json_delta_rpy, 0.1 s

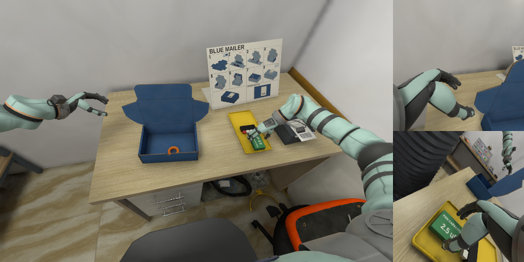R 456 -385 39, -1 0 -100, 3 100 0, 61, tips 13 3 104, 18 76 105, 4 76 105. L 594 215 211, 6 -74 -67, -100 -9 1, 55, tips 13 -6 105, 18 -73 105, 4 -73 105. Base. Head -12 47. Camera 126 -17 620, 58 -14 -80, -21 -98 2

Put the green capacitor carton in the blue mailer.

{"right": {"position": {"x": -0.3, "y": -0.1, "z": -5.5}, "grip": 0.63, "thumb": {"thumb_x": 0.0, "thumb_y": 1.6, "thumb_z": 0.0}, "index": {"index_x": 0.0, "index_y": -1.5, "index_z": 0.0}, "middle": {"middle_x": 0.0, "middle_y": -1.5, "middle_z": 0.0}}}
